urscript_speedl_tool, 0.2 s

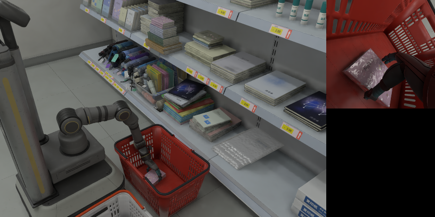R -59 1347 1270, -4 100 -7, 73 -2 -68, 81, tips 13 -12 101, 18 94 101, 4 95 101. Base. Camera 1378, 0 56 83, 100 0 0

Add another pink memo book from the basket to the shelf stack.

speedl(in_tool([0.000, 0.000, 0.000, 0.00, 0.00, 0.00]), a=5)
rq_move(0)
set_thumb([0.000, -0.057, -0.016])
set_index([0.001, 0.030, -0.009])
set_middle([0.000, 0.022, -0.005])
set_base([0.000, 0.000, 0.00])
